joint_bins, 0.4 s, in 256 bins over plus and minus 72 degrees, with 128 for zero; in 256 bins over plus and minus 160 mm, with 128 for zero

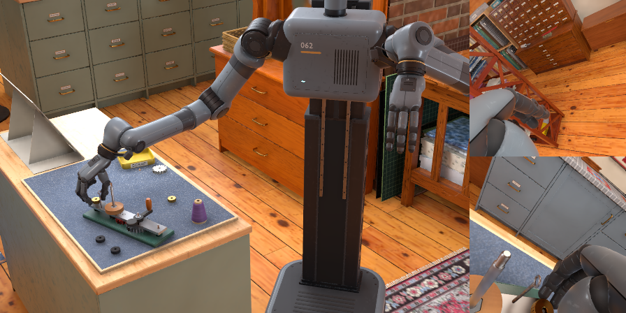R joints -10 32 26 88 19 -58 26, 412 -670 70, 0 1 -100, 67 -74 -1, 25, tips 18 26 123, 25 68 124, 6 67 124, -13 42 57. L joints 44 64 -19 128 59 -98 53, 564 218 442, 0 1 -100, -100 1 0, 96, tips 17 13 122, 29 -106 123, 6 -107 125, -18 -107 121. Torso joints 719. Base. Camera 1977 253 1094, -85 -26 -45, -27 96 -3

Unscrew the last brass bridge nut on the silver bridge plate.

149 115 131 114 79 99 191 15 128 137 126 128 125 128 128 124 127 128 127 133 128 128 128 128 128 128 128 255 128 128 128 128 128 128 128 128 128 128 128 128 128 128 128 128
